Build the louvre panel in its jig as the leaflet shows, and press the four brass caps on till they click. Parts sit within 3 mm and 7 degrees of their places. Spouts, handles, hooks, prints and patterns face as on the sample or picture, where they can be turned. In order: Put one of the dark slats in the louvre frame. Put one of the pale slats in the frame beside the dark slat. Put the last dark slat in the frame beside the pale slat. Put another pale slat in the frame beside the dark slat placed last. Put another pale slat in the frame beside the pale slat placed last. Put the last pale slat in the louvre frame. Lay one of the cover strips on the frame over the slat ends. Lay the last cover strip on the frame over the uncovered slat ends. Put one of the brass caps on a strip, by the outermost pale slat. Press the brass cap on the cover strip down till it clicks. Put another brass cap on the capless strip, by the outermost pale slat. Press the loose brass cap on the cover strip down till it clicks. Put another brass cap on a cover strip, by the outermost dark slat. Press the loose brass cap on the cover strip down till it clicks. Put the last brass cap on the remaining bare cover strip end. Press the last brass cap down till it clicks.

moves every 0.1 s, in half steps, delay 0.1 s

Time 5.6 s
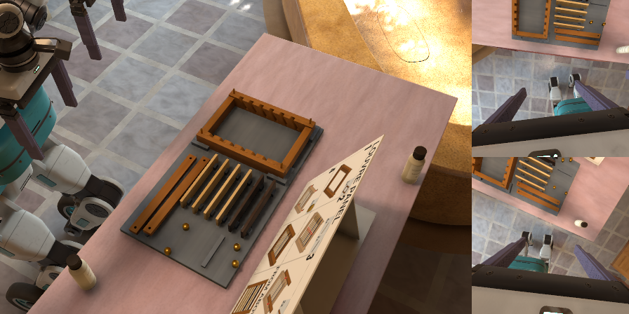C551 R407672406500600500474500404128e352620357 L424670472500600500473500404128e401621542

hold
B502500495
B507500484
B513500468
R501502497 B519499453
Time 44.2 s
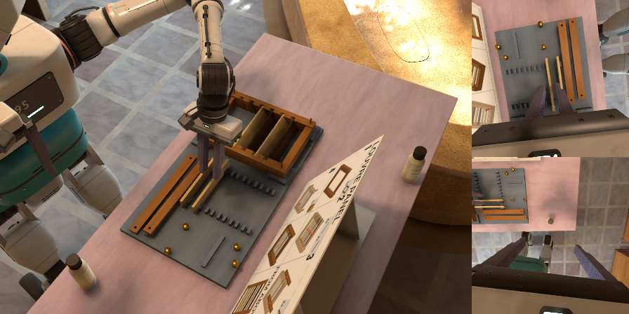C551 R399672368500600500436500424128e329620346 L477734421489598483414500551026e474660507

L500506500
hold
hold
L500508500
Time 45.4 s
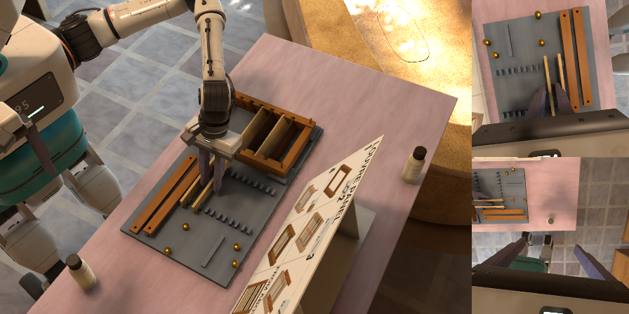C551 R399672368500600500436500424128e329620346 L477745420490598482414500551026e475663506

L500500500500500502474
hold
hold
hold
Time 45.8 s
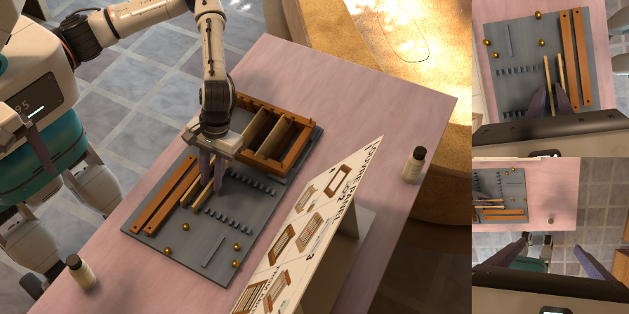C551 R399672368500600500436500424128e329620346 L477745420489598482414500551026e475664506

hold
hold
hold
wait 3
L500486500
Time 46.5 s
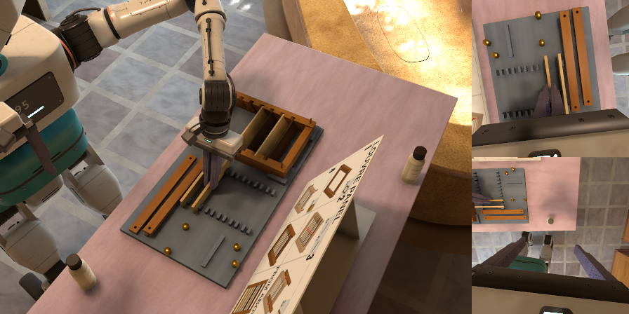C551 R399672368500600500436500424128e329620346 L477745420489598482414500551006e475664506

L500468502
L502440506500500498500
L504420516496500494500
L507426546490502488500e473490572
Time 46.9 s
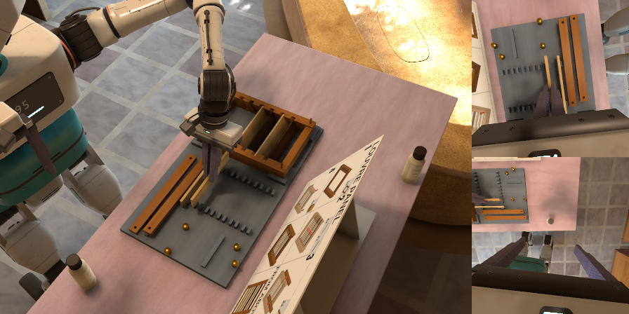C551 R399672368500600500436500424128e329620346 L477735421490598481414501551006e474662507

L513448576484502482500
L518472596482502478500
L520492602480500474500
L518500602480500474500
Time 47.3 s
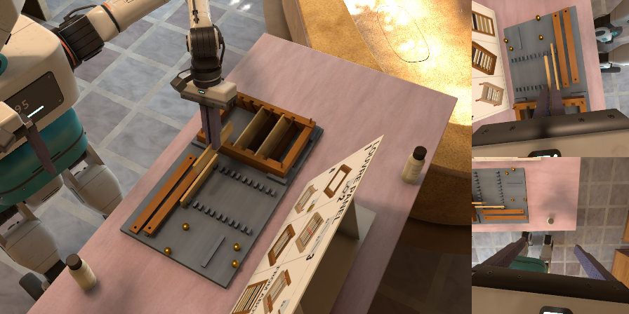C551 R399672368500600500436500424128e329620346 L480725439504595469416520551006e465667529

L518500604480502474500
L518498606480502474500e375630578
L518502602480502474500e365630551
L520514588484500476500e373606528
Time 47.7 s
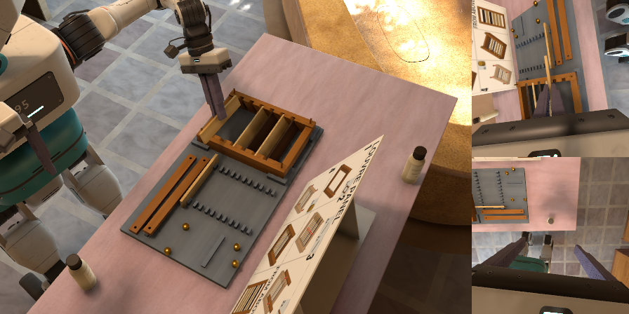C551 R399672368500600500436500424128e329620346 L484725461523586454424545546006e441693552

L523528570488500482500e394576512
L519534538492500490500e436540503
L514532512498500496500e476514500
L508518500
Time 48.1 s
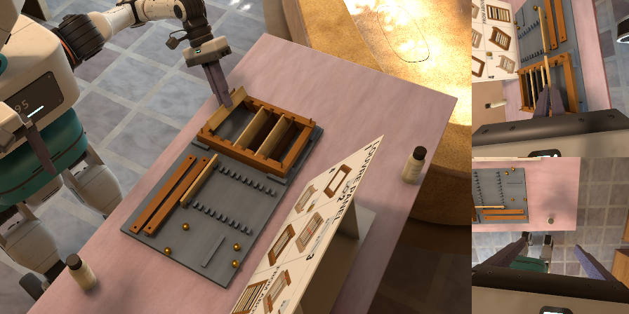C551 R399672368500600500436500424128e329620346 L488731473532578447430557542006e419711556

hold
hold
L508516494
L518528488
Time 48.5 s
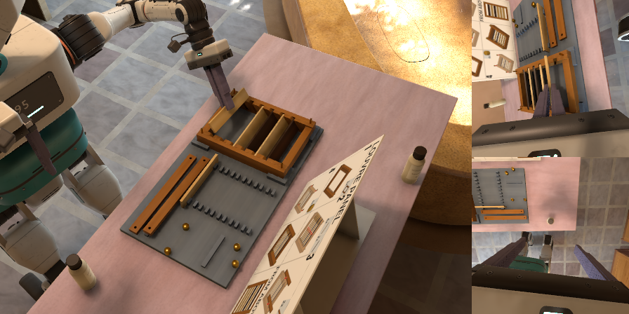C551 R399672368500600500436500424128e329620346 L489732473533578447430558542006e418711556

L520524492
L514518498
L512520494504496498500
L516526490506494496500e514496498
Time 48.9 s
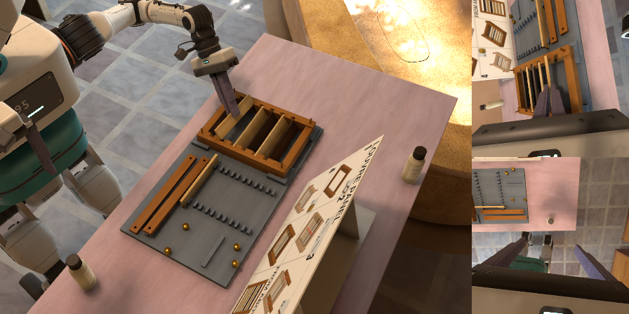C551 R399672368500600500436500424128e329620346 L493738471533578447430558542006e420710556

L518532488508494496500e518496496
L516530488506496496500
L508516492504498498500
hold
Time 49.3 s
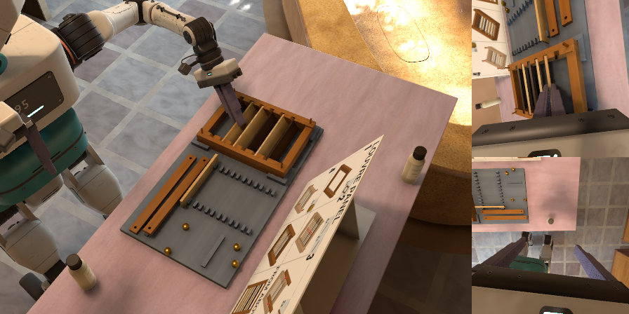C551 R399672368500600500436500423128e329620346 L496744468537580452430558542006e423709556

hold
L500502502500500500500
hold
L500502500500500500510
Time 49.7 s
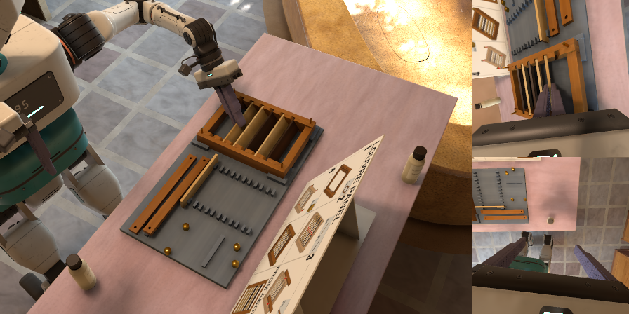C551 R399672368500600500436500424128e329620346 L496744468537580453430558542006e424708556

L500502500500500500509
hold
hold
hold
hold
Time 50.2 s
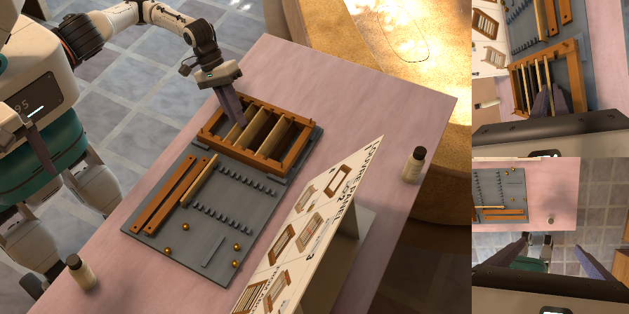C551 R399672368500600500436500424128e329620346 L496744468537580453430558542015e424708556

L500498500
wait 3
L494490504
L486478508
L474460510502500502500
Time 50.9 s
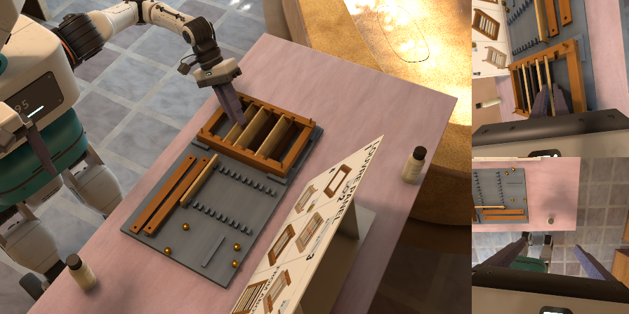C551 R399672368500600500436500424128e329620346 L495742469537580453430558542015e423708556

L464444505502500506511e506498500
L454452473504502516500e548476493
L455468437506502526500e592442486
L460482417507504532500e615414472
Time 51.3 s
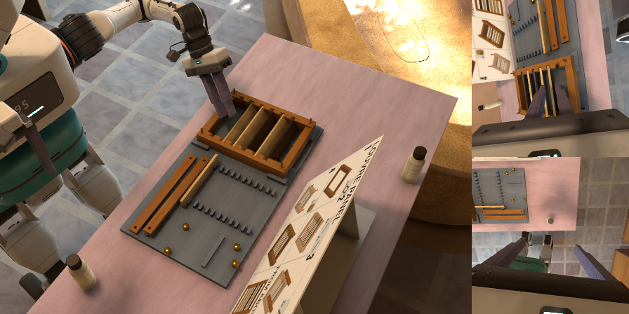C551 R399672368500600500436500424128e329620346 L487732466530584454426551544026e426706556

L464492411507504534500
L464496409507504534500
L464494409507504534500
L464492409505502534500
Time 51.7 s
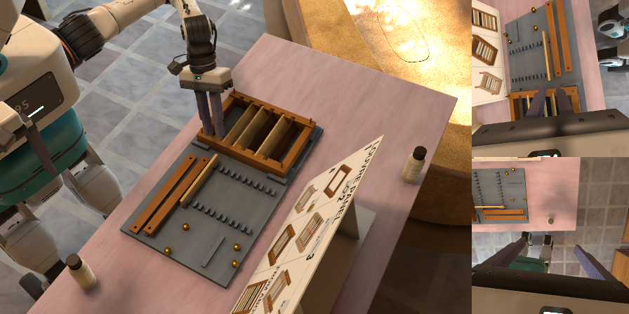C551 R399672368500600500436500424128e329620346 L479731447507591460417527548026e451685547

L464494409505502532500
L468506417503504530500
L473518431504504526500
L485524460502502514500
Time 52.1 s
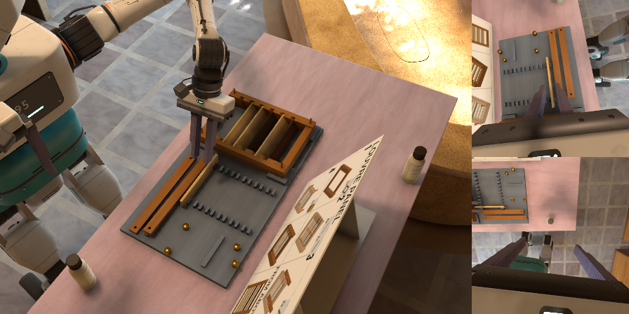C551 R399672368500600500436500424128e329620346 L471731428484592465414504551026e466667528

L494524484498500504500
L500516496
hold
L502500500500500500500
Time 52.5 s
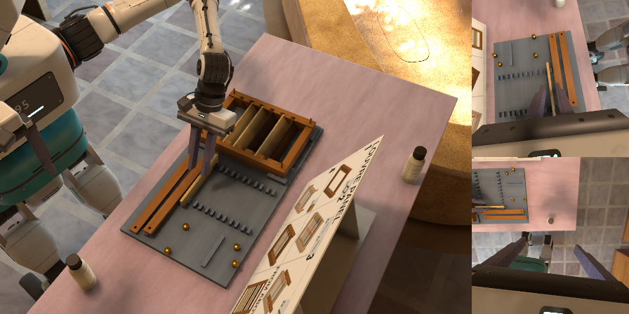C551 R399672368500600500436500424128e329620346 L470735425480591465414501551026e469665522

hold
L500502500
L500508500
L500518500
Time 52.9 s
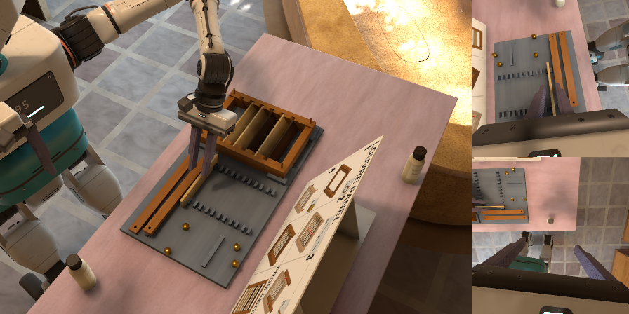C551 R399672368500600500436500424128e329620346 L470735425480591465414500551026e469665522

L500528502
L500536502
L500532500
L500524500500502500500
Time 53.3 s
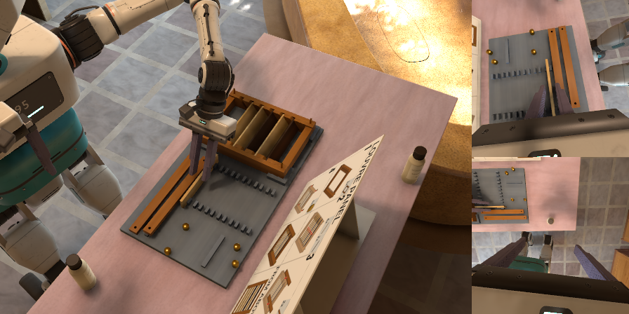C551 R399672368500600500436500424128e329620346 L470742425479591465414500551026e470667521

L500512500
hold
hold
L500500500500500500474
hold
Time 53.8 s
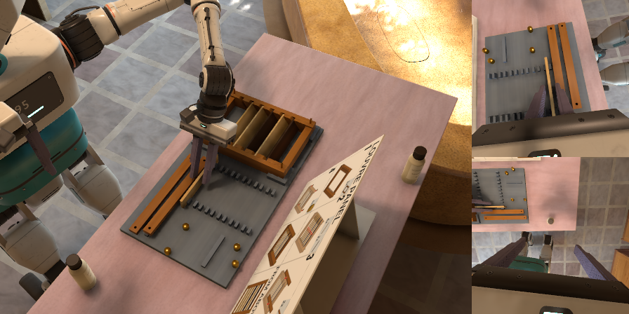C551 R399672368500600500436500424128e329620346 L470744425479591465415500552026e470668521

hold
hold
hold
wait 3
L500484500
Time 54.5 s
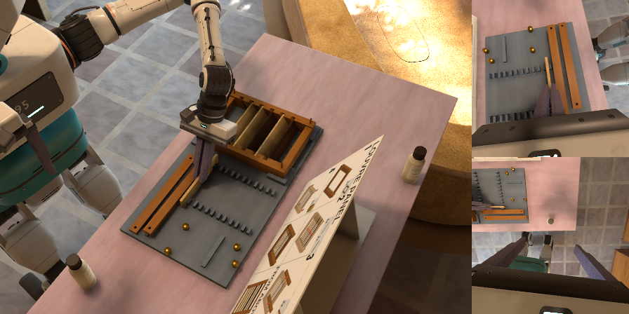C551 R399672368500600500436500424128e329620346 L470744425479591465415500552006e470668521

L500466502
L500440506e490482516
L502422516496500496500
L509428544490500488500
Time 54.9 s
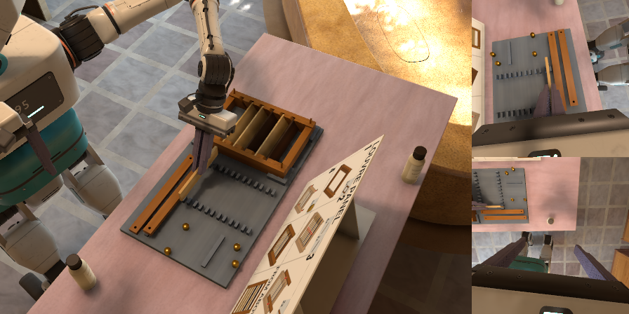C551 R399672368500600500436500424128e329620346 L470734426480591464414501552006e469666522

L515448576486500482500
L516474596482502478500
L518492602480502476500
L518500604480502474500
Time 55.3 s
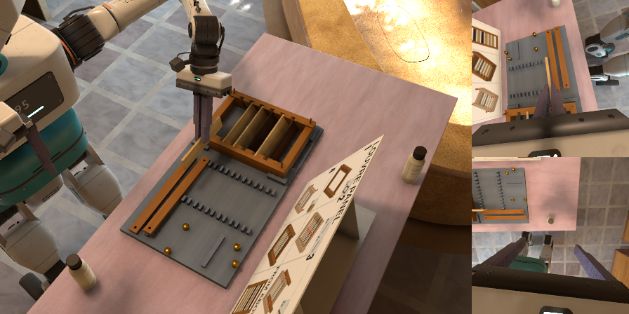C551 R399672368500600500436500424128e329620346 L473725443493588453416521551006e457677541

L518500606480502474500e375626560
L518500606480502474500e369622536
L518502602480502474500e374604514
L520516588484500476500e392580500
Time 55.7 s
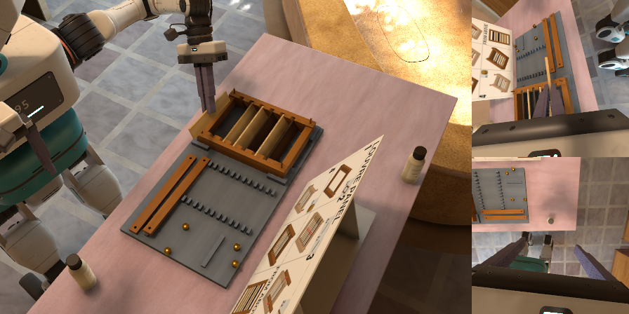C551 R399672368500600500436500424128e329620346 L477724465510579440423545546006e430704555

L523528568488500482500e418558492
L519534538492500490500
L514532510498500496500
L508520500
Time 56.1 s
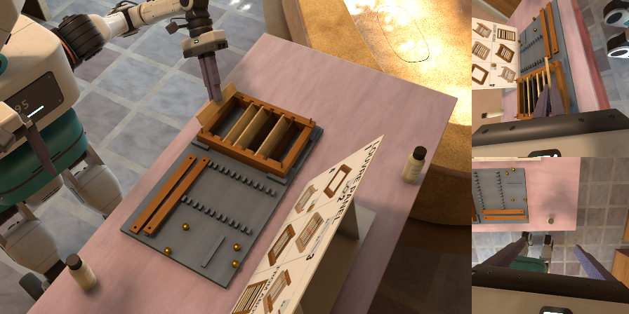C551 R399672368500600500436500424128e329620346 L481730477519572433429557542006e411718554

hold
hold
hold
L510514494
L518526490
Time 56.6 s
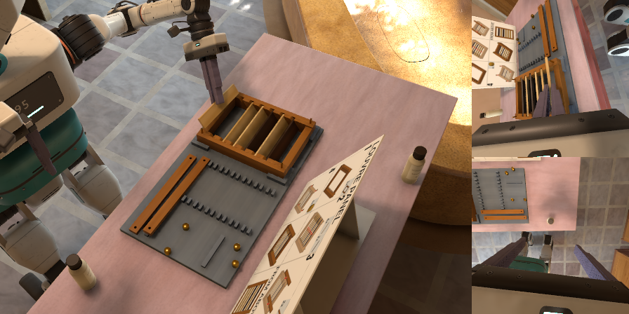C551 R399672368500600500436500424128e329620346 L482731477519572433429557542006e411718554

L518524492
L514518496e506506496
L514520494502498498500e504506496
L514526490506494496500e504502498
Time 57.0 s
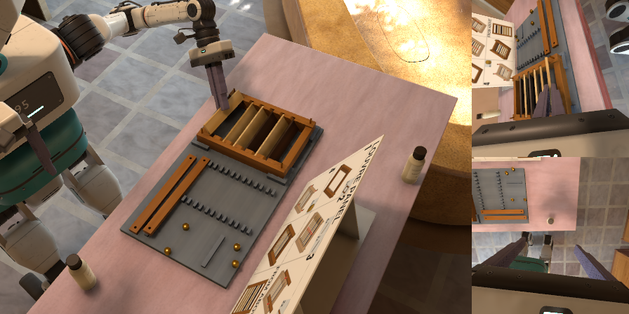C551 R399672368500600500436500424128e329620346 L485736476519572433430557542006e413718554

L516530488508494494500
L516528488506494496500
L510518492
hold
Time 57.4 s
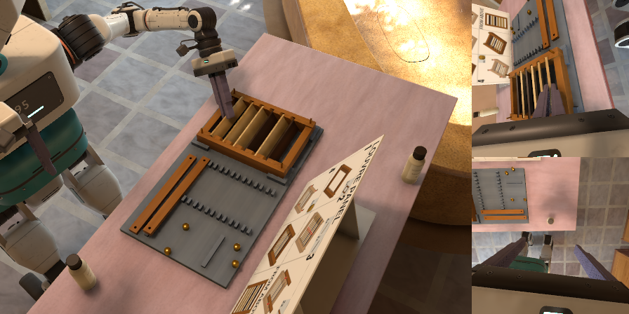C551 R399672368500600500436500424128e329620346 L489742473524574438430557542006e414718554

hold
L498500500500500500510
L500500500500500500507
hold
L500500500
hold
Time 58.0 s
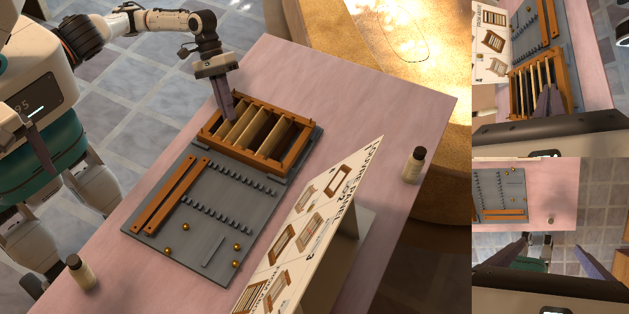C551 R399672368500600500436500424128e329620346 L489743473524575438430557542014e414718554

hold
hold
hold
L494490504
L486476510
